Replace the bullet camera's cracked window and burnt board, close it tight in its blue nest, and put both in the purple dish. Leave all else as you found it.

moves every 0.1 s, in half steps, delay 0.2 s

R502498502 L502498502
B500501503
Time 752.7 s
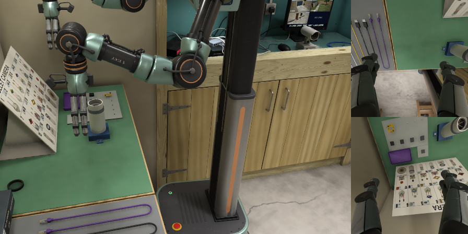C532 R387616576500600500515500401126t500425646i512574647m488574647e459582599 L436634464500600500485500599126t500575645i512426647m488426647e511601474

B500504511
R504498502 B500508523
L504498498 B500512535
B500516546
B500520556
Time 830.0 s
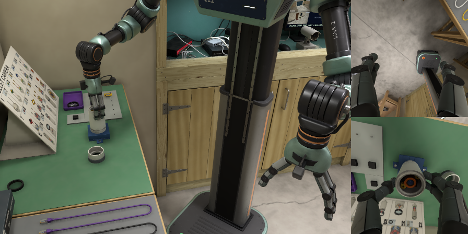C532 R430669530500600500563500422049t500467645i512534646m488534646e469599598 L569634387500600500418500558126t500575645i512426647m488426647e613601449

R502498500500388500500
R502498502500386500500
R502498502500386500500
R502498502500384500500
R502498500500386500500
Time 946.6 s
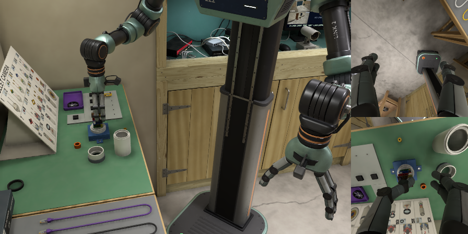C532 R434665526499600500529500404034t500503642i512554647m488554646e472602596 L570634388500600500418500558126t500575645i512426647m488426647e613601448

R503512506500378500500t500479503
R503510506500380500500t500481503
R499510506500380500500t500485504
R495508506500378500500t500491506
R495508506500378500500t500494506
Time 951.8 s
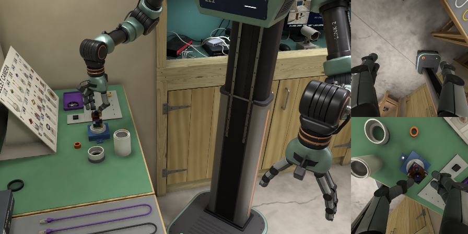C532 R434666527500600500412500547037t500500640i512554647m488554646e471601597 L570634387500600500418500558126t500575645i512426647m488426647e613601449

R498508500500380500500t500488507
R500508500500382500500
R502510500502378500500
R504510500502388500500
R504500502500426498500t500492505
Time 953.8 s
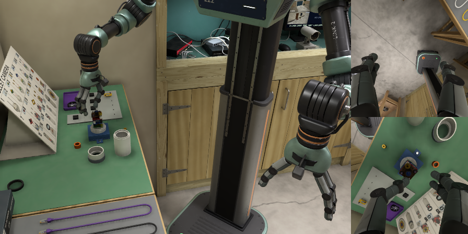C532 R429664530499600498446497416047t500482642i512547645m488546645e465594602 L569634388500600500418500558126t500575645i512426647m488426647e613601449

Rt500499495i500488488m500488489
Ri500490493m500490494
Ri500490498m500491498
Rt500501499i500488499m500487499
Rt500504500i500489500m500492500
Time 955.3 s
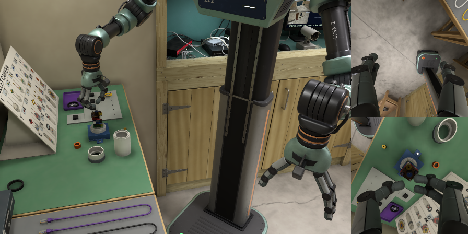C532 R429664530499600498446497416012t500484629i512514630m488514630e465594602 L569634388500600500418500558126t500575645i512426647m488426647e613601449

hold
hold
R515506494
R528514485
R536520480
R532522481
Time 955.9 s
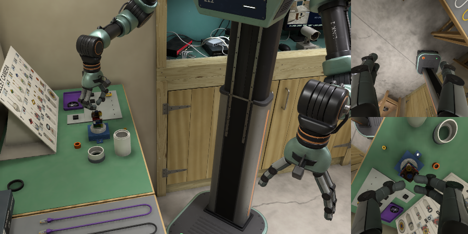C532 R431665529499600497446497416015t500484629i512516630m488515630e468597601 L569634388500600500418500558126t500575645i512426647m488426647e613601449

R521526488
R508526497
R502518502
hold
hold
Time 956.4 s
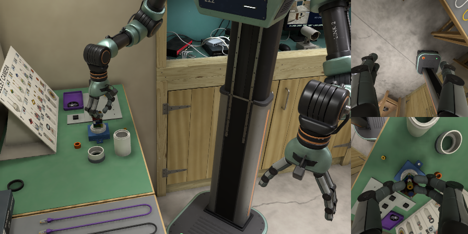C532 R436671526499600498446497416015t500484629i512516630m488515630e475603596 L569634387500600500418500558126t500575645i512426647m488426647e613601449

hold
Rt500504500i500496500m500496500
Rt500505500i500495500
Ri500495500m500495500
Rt500504500i500495500m500495500
Rt500503500i500495500m500501500
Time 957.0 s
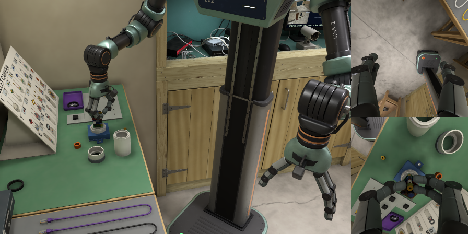C532 R436671526499600498446497416008t500487629i512512631m488513630e475603596 L569634387500600500418500558126t500575645i512426647m488426647e613601449

Rt500498500i500495500m500501500
Ri500495500
Rt500501499i500500499m500497499
Rt500504497i500500498m500495498
Rt500505497i500500498m500495498
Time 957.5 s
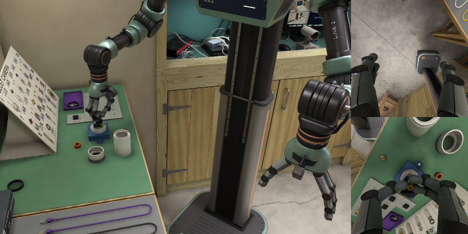C532 R436671526499600498446497416004t500488629i512506630m488512631e475603596 L569634388500600500418500558126t500575645i512426647m488426647e613601449

Rt500502499i500501500m500497499
Rt500502499
R502498502500494502500i500500501
R502498504500472502500t500503499m500496499
R502498504500448500500i500499500
R501498506500432500500m500496498
R499498506500424500500
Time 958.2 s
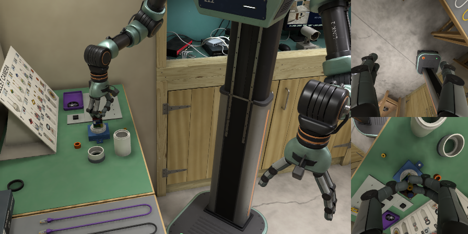C532 R436671526498600497462497407003t500489629i512506630m488512631e475603597 L569634387500600500418500558126t500575645i512426647m488426647e613601449

R499498506500420500500t500501499i500501500m500497498
R498498504500428500500
R500496504500454500500
R500494502500480500500t500501500
R500490502
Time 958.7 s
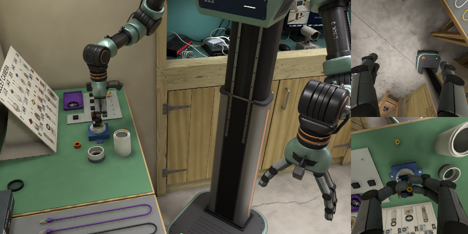C532 R436671527500600497521497402003t500489629i512507630m488511630e474602598 L569634388500600500418500558126t500575645i512426647m488426647e613601449

R500488500
Rt500502499
R502496502
Rm500498500
Ri500499500
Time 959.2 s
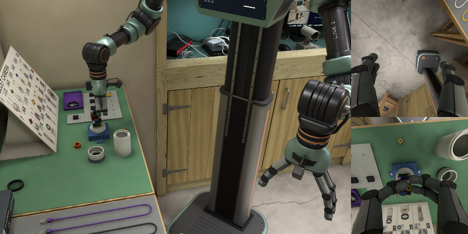C532 R436669527500600497523497403001t500490629i512507630m488510630e473601598 L569634388500600500418500558126t500575645i512426647m488426647e613601449

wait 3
R502482502
R500466498
R490466479t500501500
R478480457t500502500i500499500m500499500
R469502436t500502499m500498499
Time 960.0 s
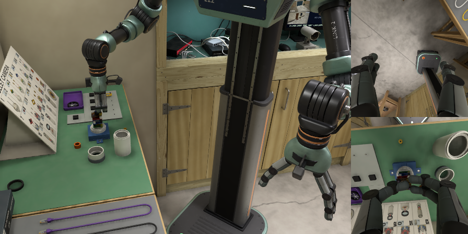C532 R435665526500600497523497403000t500491629i512506630m488508630e471600598 L569634388500600500418500558126t500575645i512426647m488426647e613601449

R477510451t500503499i500498499
R492506479i500498499m500498499
Rt500503499i500498499m500498499
Ri500498499
R501496508500506500500
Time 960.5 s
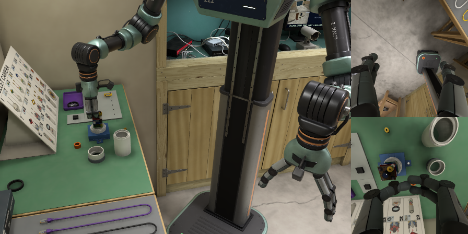C532 R430666516501600497523497403000t500494628i512504629m488506629e472606586 L569634387500600500418500558126t500575645i512426647m488426647e613601449

R499494514500522500500t500497500i500502500m500502500
R497492524500540500500t500492501i500508501m500507501
R498490536498558500500t500489503i500511502m500509502
R497490546498568500500t500492502m500508502
R499498548500572500500t500495501
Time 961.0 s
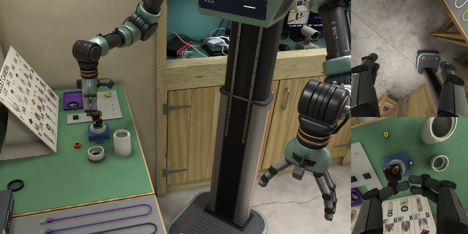C532 R430664521500600497497497400005t500488629i512510630m488511630e469602592 L569634387500600500418500558126t500575645i512426647m488426647e613601449

R499504544500568500500i500502500
R498508534500556500500m500501500
R497504524500538500500
R501502512500520500500
hold
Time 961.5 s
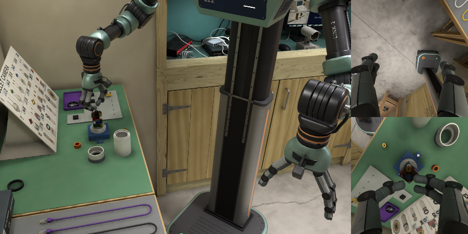C532 R429665530498600497447497415015t500483630i512515631m488515631e466595602 L569634388500600500418500558126t500575645i512426647m488426647e613601449

hold
hold
L502498502
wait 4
R513502491
R528506483
R535510478
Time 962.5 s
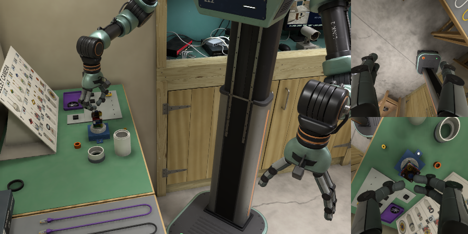C532 R429665531498600498445497417015t500483630i512515631m488515631e467595602 L569634387500600500418500558126t500575645i512426647m488426647e613601448

R530514481
R519522488
R508524497
R502516502
hold
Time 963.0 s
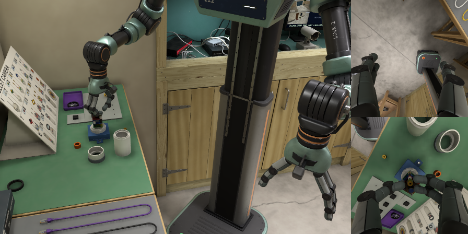C532 R436670526498600498445497417015t500483630i512515631m488516631e475603597 L569634387500600500418500558126t500575645i512426647m488426647e613601449

hold
hold
Rt500505500i500496500m500496500
Rt500506500i500495500m500495500
Ri500495500m500495500
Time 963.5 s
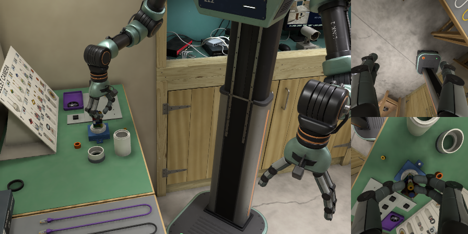C532 R436671526498600497445497417014t500484630i512515631m488515631e475603597 L569634388500600500418500558126t500575645i512426647m488426647e613601449

Rt500504500i500495500m500500499
Rt500501500i500495500m500501500
Rt500498500i500495500
Rt500500499i500500499m500498499
Rt500502498i500500498m500497498
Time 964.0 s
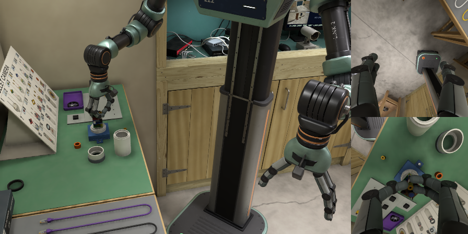C532 R436671526498600497445497416004t500489630i512507631m488513631e475603597 L569634388500600500418500558126t500575645i512426647m488426647e613601449

Rt500505497i500499498m500495498
Rt500503498m500496498
Rt500502499i500499500m500497499
hold
R500498500500496500500
R500498502500474500500m500496499
R502496504500448500500t500503499
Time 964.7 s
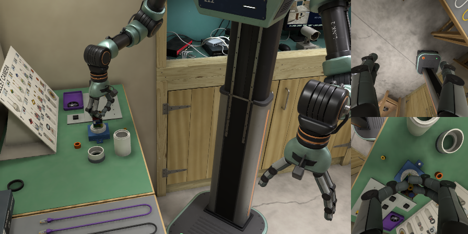C532 R436671526498600497445497416002t500490629i512506629m488512630e475603597 L569634387500600500418500558126t500575645i512426647m488426647e613601449

R501496506500430500500i500499500
R501496506500422500500m500496498
R499496506500422500500
R499496506500426500500
R500496504498454500500t500501499i500501500m500497498
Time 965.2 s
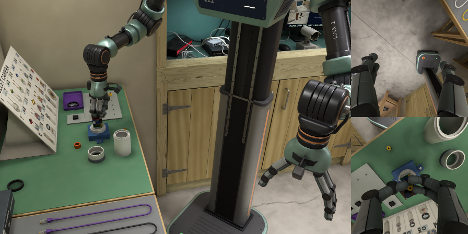C532 R436671527500600497494497400002t500490629i512505629m488512631e474602598 L569634387500600500418500558126t500575645i512426647m488426647e613601448

R500494502m500497499
R500492500500496502500
R502490500t500502499
R502492502500500500500m500498499
hold
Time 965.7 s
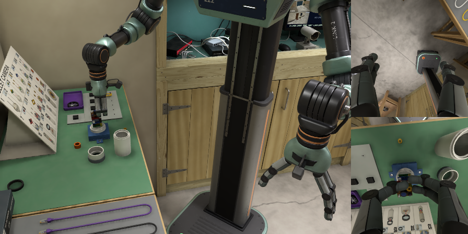C532 R435670527500600497522497403002t500490629i512506629m488511631e473601598 L569634388500600500418500558126t500575645i512426647m488426647e613601448

hold
Ri500499500
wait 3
R502502500
R502506500
R500508502
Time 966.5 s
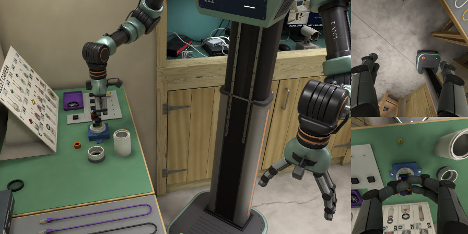C532 R436670527501600497522497403000t500491629i512505629m488511630e473601599 L569634387500600500418500558126t500575645i512426647m488426647e613601449

R500508504t500501500m500498500
Rm500497499
R498506502t500502500i500499500
Rt500502499
Rm500496499
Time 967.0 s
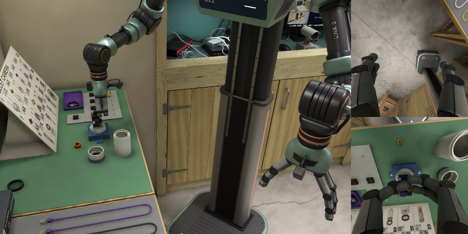C532 R436671527501600497522497403000t500492628i512505629m488511630e474601598 L570634387500600500418500558126t500575645i512426647m488426647e613601449

Rt500502499i500499499
hold
R500500502
hold
hold
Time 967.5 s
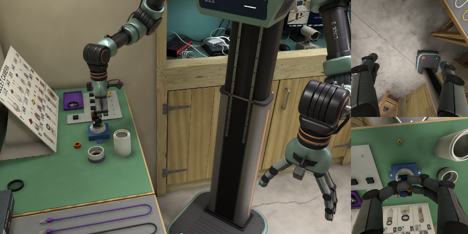C532 R436671527500600497522497403000t500492628i512504629m488511630e474602598 L570634387500600500418500558126t500575645i512426647m488426647e613601448

hold
R500498502
hold
R500500502
Rt500502499i500499500
R500498502
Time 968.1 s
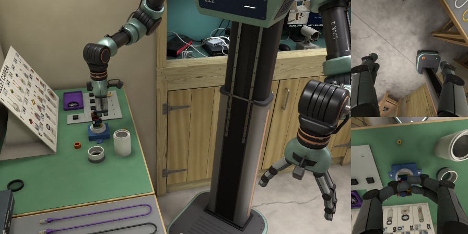C532 R436670527501600497522497403000t500492628i512504628m488510629e474602598 L569634387500600500418500558126t500575645i512426647m488426647e613601448

hold
Rt500502499
Rt500501500i500500501m500498500
hold
R500502502i500501501
R498506504500498500500t500497501i500504501m500501500
R495508506t500493501i500509501m500504500
R495506506500500500500t500492502i500510501m500505501
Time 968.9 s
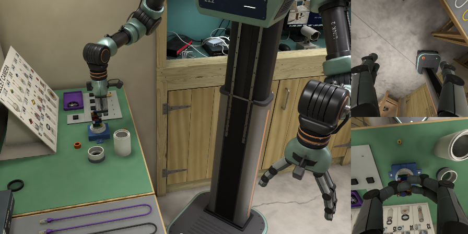C532 R436670527501600497523497403000t500493628i512505630m488510630e474602598 L569634387500600500418500558126t500575645i512426647m488426647e613601449

R498504502500514500500t500492502
R500498498498538500500
R502496498498562500500t500498500
R504496498500580500500
R504498496500586500500t500501500
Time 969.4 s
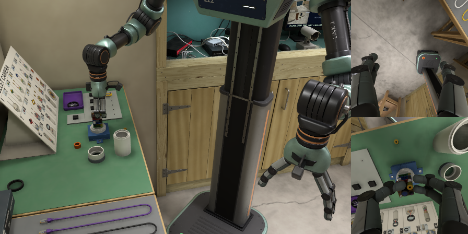C532 R435671527500600497506497400013t500484629i512514631m488514631e474602598 L569634387500600500418500558126t500575645i512426647m488426647e613601448

R500498496500582500500
R498498498500564500500
R500500500500534500500
hold
hold
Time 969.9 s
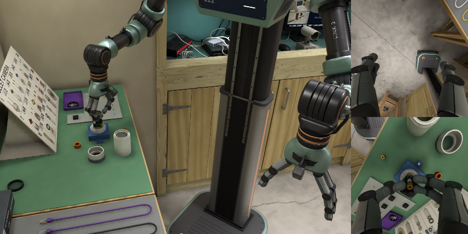C532 R435671526498600497443497418013t500485629i512515631m488515631e475603596 L569634387500600500418500558126t500575645i512426647m488426647e613601448

hold
Rt500505500i500495500m500495500
hold
Ri500495500m500495500
Rt500501500i500495499m500500499
Rt500498500i500495500m500501499
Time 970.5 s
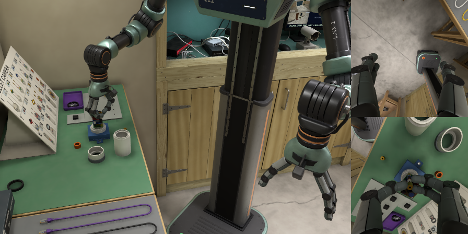C532 R435671526498600498443497418005t500488630i512510631m488512631e475603596 L569634387500600500418500558126t500575645i512426647m488426647e613601448

Ri500495500
Rt500502499i500499499m500496499
Rt500506497i500498498m500493498
Rt500508495i500497496m500492496
Rt500507496i500497498
R502498502500496500500t500507496m500492496
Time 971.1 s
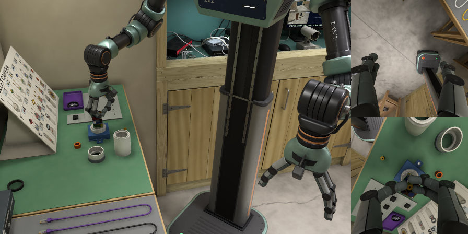C532 R435671526498600498443497418002t500489629i512505629m488511631e475603596 L569634387500600500418500558126t500575645i512426647m488426647e613601448

R502498502500484500500
R502498504500460500500t500507496i500499500m500491496
R502496504500430500500
R501496506500408500500
R499496506500394500500
